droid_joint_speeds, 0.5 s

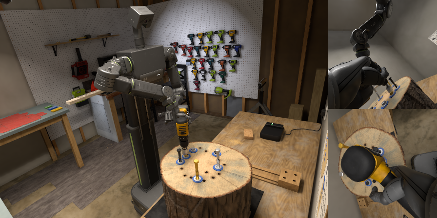R joints 95 45 -121 117 -137 54 56, 541 -144 1101, 82 43 -38, -20 -41 -89, 8, tips 28 25 95, 20 55 85, 4 36 75, -8 29 69, -25 42 67. L joints 2 16 -59 106 -77 -12 87, 374 -137 1046, 55 -61 -57, -38 42 -82, 0, tips 29 -55 86, 17 -35 54, 5 -34 54, -8 -32 49, -18 -31 46. Torso joints 922. Base. Camera 1113 -817 1566, -69 61 -38, 70 71 -12

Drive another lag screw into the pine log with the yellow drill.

[0.02, 0.01, 0.00, 0.01, 0.02, 0.00, -0.01, 1.00, 0.000, 0.000, 0.000, 0.000, 0.000, 0.000, 0.000, 0.000, 0.000, 0.000, 0.000, 0.000, 0.000, 0.000, 0.000, 0.02, 0.01, -0.02, 0.01, 0.05, -0.02, -0.04, 1.00, 0.000, 0.000, 0.000, 0.000, 0.000, 0.000, 0.000, 0.000, 0.000, 0.000, 0.000, 0.000, 0.000, 0.000, 0.000, 0.002, 0.000, 0.000, 0.000]
